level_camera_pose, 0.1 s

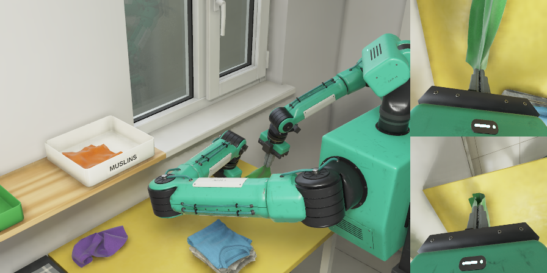R 235 1029 1620, -16 97 17, 65 24 -72, 2. L 51 1029 1454, -17 97 18, 64 24 -73, 2. Base. Camera 1907, 0 49 87, 100 0 0
R559757655484597517565524428002 L513757614483597518564524427002 B500500500

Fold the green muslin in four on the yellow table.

R561760652481596520564528429004 L515760611481596520564528428000
